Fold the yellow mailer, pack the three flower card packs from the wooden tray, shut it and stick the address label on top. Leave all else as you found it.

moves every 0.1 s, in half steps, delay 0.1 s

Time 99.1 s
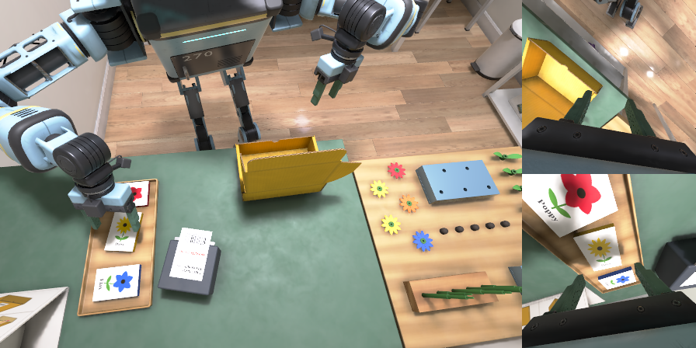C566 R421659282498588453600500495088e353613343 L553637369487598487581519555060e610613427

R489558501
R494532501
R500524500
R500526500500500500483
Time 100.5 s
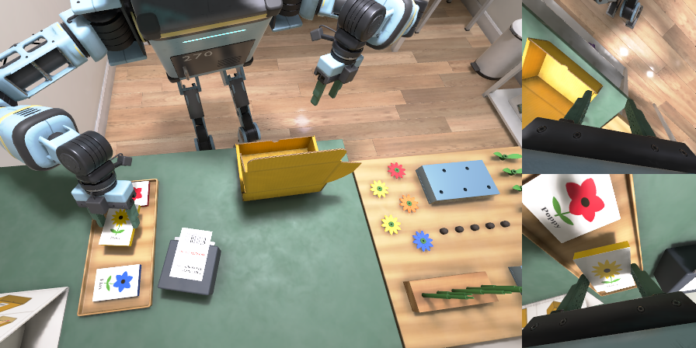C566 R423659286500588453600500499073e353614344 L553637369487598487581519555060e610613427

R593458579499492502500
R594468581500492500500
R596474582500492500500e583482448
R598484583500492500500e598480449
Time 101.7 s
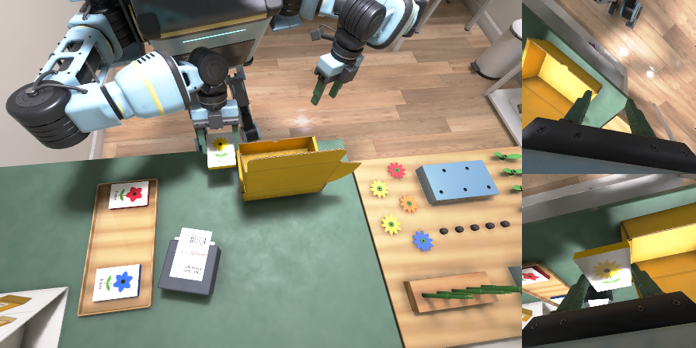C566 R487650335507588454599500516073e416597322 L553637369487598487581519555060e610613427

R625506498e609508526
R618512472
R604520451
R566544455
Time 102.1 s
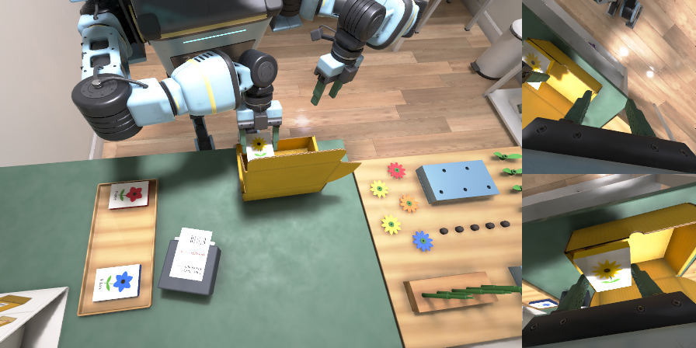C566 R513652335506588454599501515073e440597327 L553637369487598487581519555060e610613427

R530570470
R508578481
R503574487
R501558493
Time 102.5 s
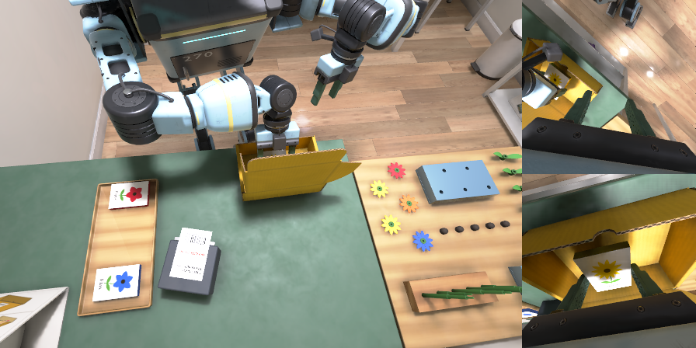C566 R522664328507588454599501516073e446605329 L553637369487598487581519555060e610613427

R500540497500500500514
R498518499
hold
hold
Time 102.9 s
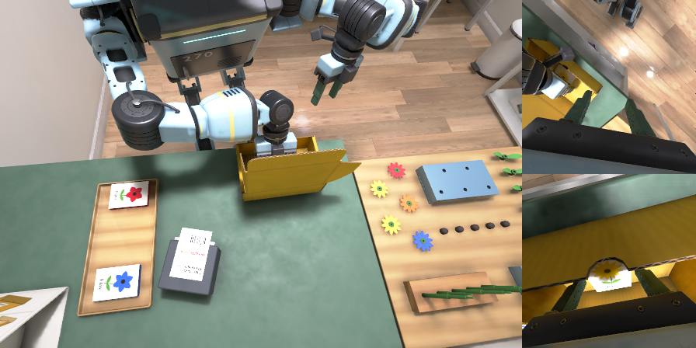C566 R522673326507588454599501516087e446610329 L553637369487598487581519555060e610613427

R499492502
R498446506
R495400514
R474392523
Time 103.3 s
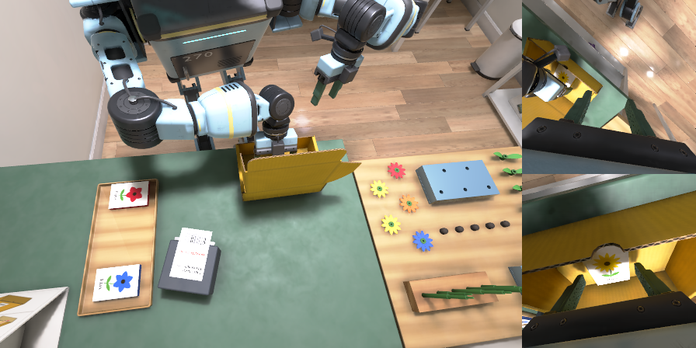C566 R522666327507588453599500516087e446608329 L553637369486598487581519555060e610613427

R448414531
R417448532500500500500
R391474527
R375486512
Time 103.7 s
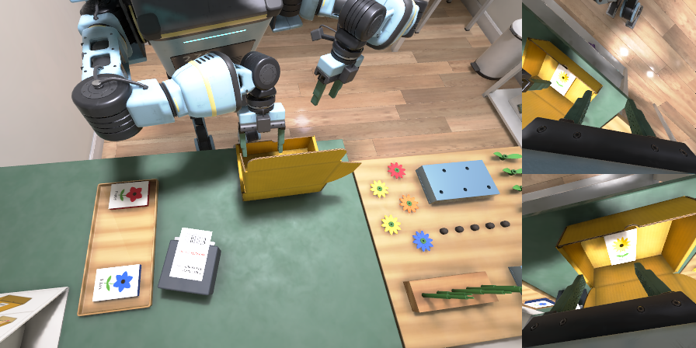C566 R509650334508588453599500516087e438597326 L553637369486598487581519555060e610613427

R369490492500502500500
R375494469503510500500
R386496452504522498500
R397496430507538498500
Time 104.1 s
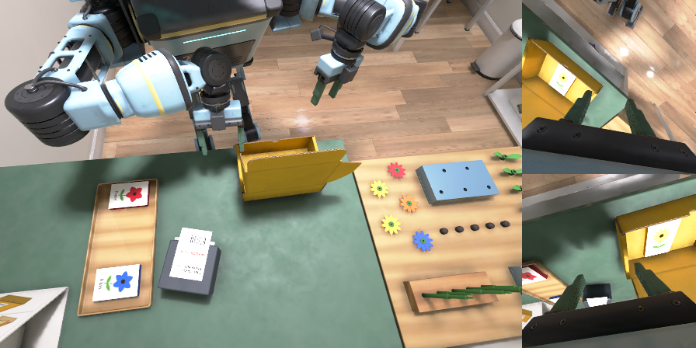C566 R483648331507589454599499511087e413596322 L553637369486598486581519555060e610613427

R408496413511550496500e400506511
R414496403512556494500
R415496401511558493500
R418498401509558495500
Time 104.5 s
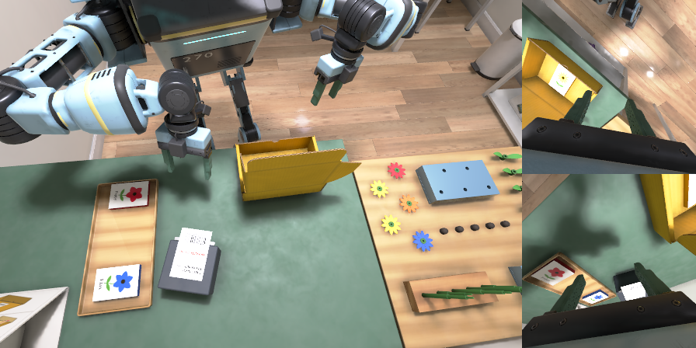C566 R463647312495592461597495475087e391598324 L553637369486598487581519555060e610614427

R420502400509558495500
R426508400509556495500
R430514398509556495500e481510505
R435520394509556492500e498506499
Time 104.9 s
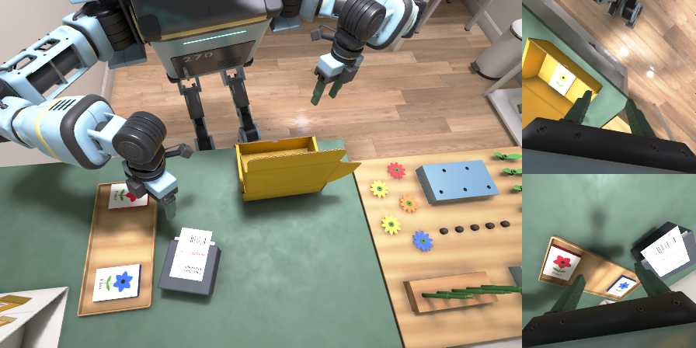C566 R445648291485595473577494437087e380601327 L553637369486598486581519555060e610614427

R442526395508554493500
R448532397509552495500
R454534399508550493500
R463532413506544495500
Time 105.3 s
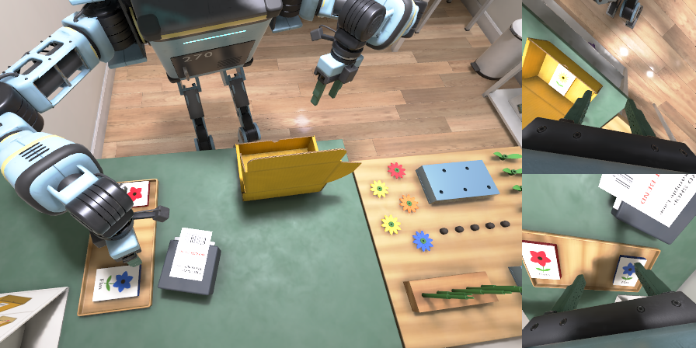C566 R432653268482597487546497411087e382604326 L553637369487598487581519555060e610614427

R471526430505534496500e555502484
R478522437504530498500e564498486
R480516444502526497500
R489512469501514498500
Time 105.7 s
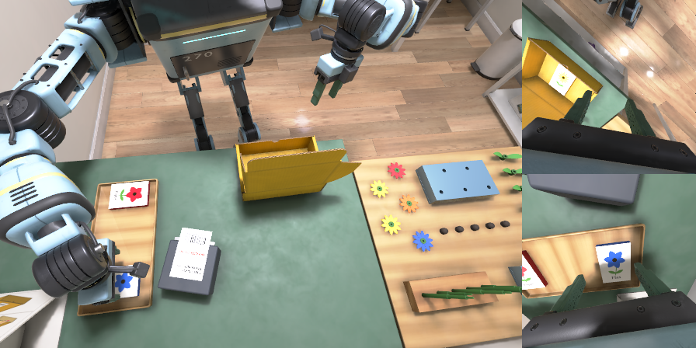C566 R425658254482598497520500402087e394605322 L553637369487598486581519555060e610613427

R499504489
hold
hold
hold
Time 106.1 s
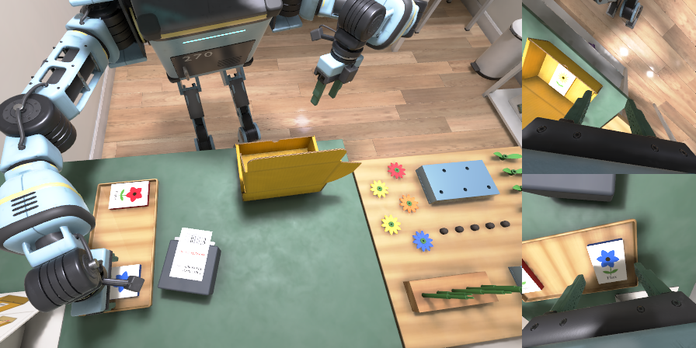C566 R424659251483598497517500401087e399606321 L553637369487598487581519555060e610613427

hold
R488534499500504500500
R478562498500508500500
R480558500
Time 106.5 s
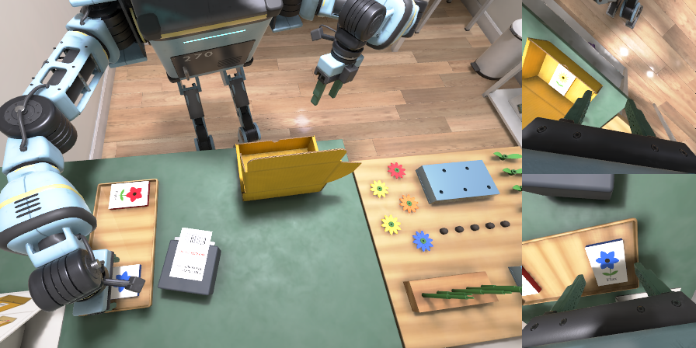C566 R423664251483598498515500401087e399607321 L553637369486598486581519555060e610613427

R493532499
R500524500
R502526501500500500484
R500518500
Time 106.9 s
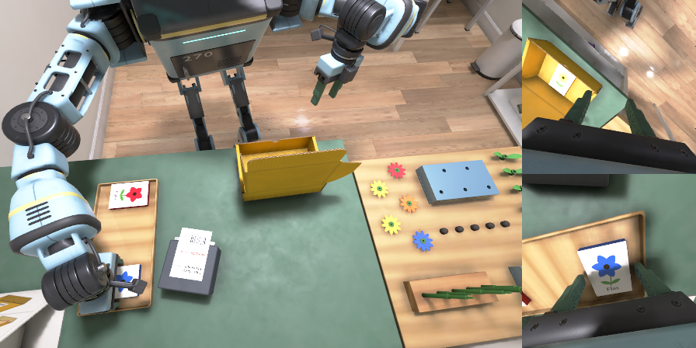C566 R421672251483598498513500401085e398612322 L553637369486598487581519555060e610613427

hold
hold
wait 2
R504452505
R509406515500496500500
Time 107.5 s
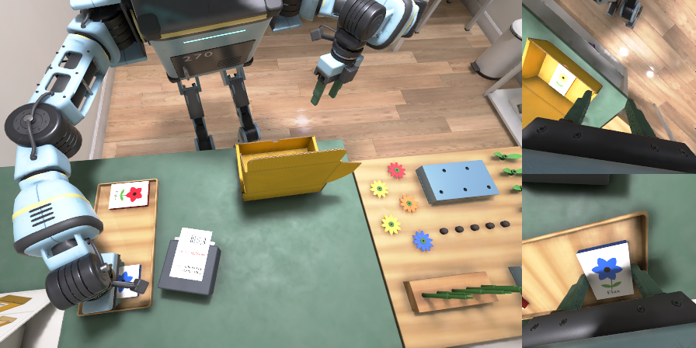C566 R421673251483598498513500401073e398613322 L553637369487598487581519555060e610613427

R517406536498482499500
R527440559500468500500
R534456574500458500500
R543460589500452500500
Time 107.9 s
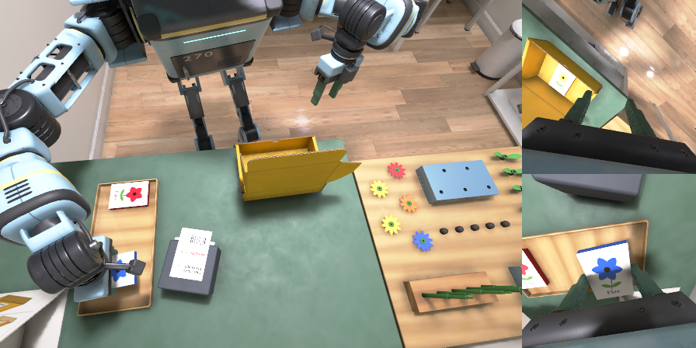C566 R425657258483598495525500403073e389605324 L553637369486598487581519555060e610613427

R550462602500448500500
R558466608503444500500
R564474610503442500500e485480509
R571486611503440500500
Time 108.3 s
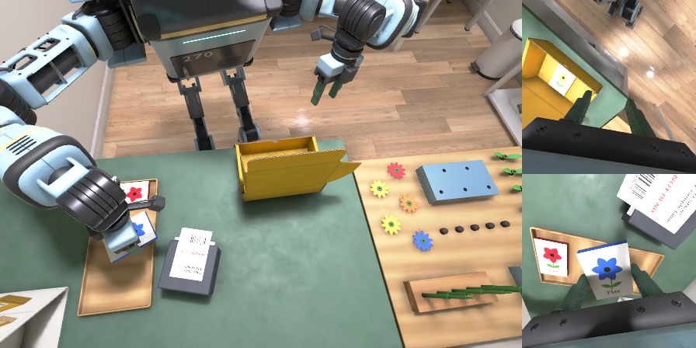C566 R436649278486598489559499419073e379601327 L553637369486598487581519555060e610613427

R578494608501440498500
R583500605501442498500
R586508605502442501500
R588510606502440501500e556492483
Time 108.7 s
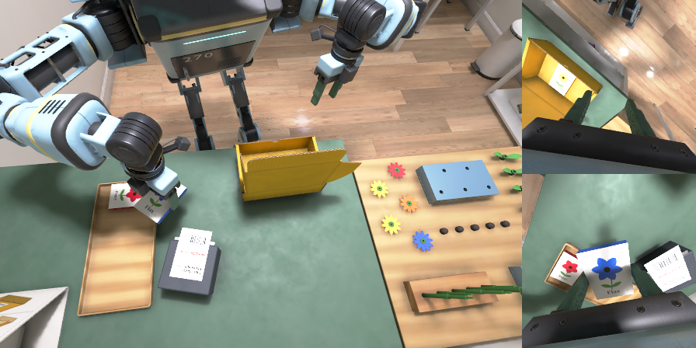C566 R452647301492598484588500452073e381599327 L553637369486598487581519555060e610614427

R586512605501440498500e565490485
R587510603501442498500
R589512597503446500500
R601508578501458498500
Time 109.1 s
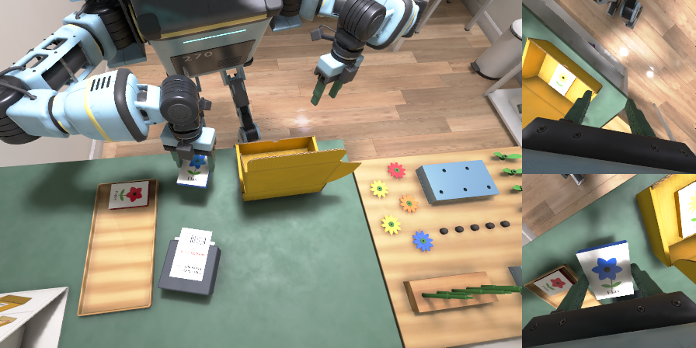C566 R471649323498598482600500494073e395597323 L553637369487598487581519555060e610613427

R612508559501474498500
R623506537501488498500e626498507
R629506516e626498517
R625508486e614504523
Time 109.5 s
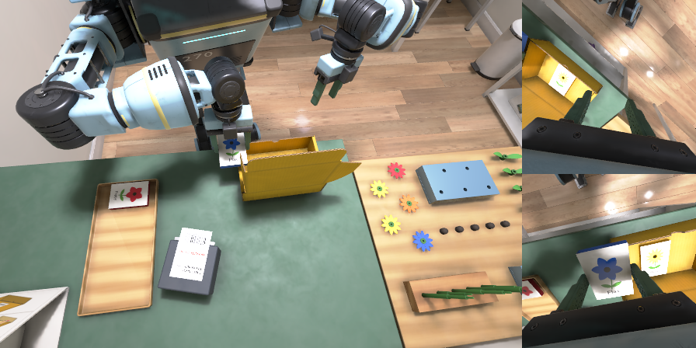C566 R494651337502598483599500516073e420597322 L553637369487598487581519555060e610613427

R615516463
R587534453
R560552458
R530566468
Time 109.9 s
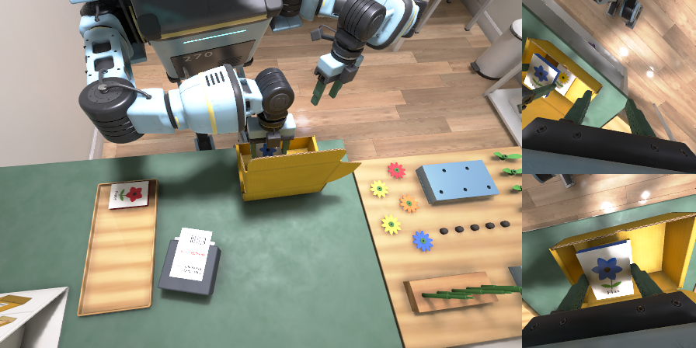C566 R518655332502599483599500516073e441600327 L553637369487598487581519555060e610613427

R509570479
R500558487
R498538493500500500514
R498518499
